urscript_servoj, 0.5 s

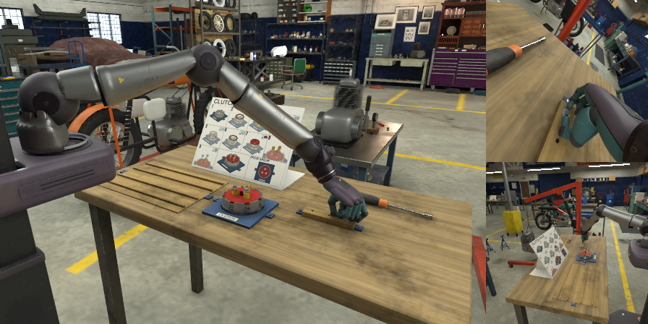R joints 30 80 -16 50 -30 30 78, 583 -485 9, 1 -3 -100, 11 -99 3, 7, tips 18 31 106, 18 62 108, 7 44 65, -9 41 58, -21 41 53. Torso joints 797. Base. Camera -244 -780 489, 73 59 -34, 63 -78 0
servoj([0.5169, 1.3951, -0.2875, 0.8778, -0.5198, 0.5169, 1.3680])
rq_move(237)
set_thumb([0.018, 0.031, 0.106])
set_index([0.018, 0.062, 0.108])
set_middle([0.007, 0.044, 0.065])
set_ring([-0.009, 0.041, 0.058])
set_little([-0.021, 0.041, 0.053])
set_torso([0.797])
set_base([0.000, 0.000, 0.0000])

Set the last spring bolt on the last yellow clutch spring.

servoj([0.5181, 1.3620, -0.2838, 0.9000, -0.5174, 0.5241, 1.3533])
rq_move(255)
set_thumb([0.018, 0.035, 0.104])
set_index([0.019, 0.055, 0.105])
set_middle([0.007, 0.045, 0.063])
set_ring([-0.010, 0.042, 0.056])
set_little([-0.021, 0.042, 0.051])
set_base([0.000, 0.000, 0.0001])
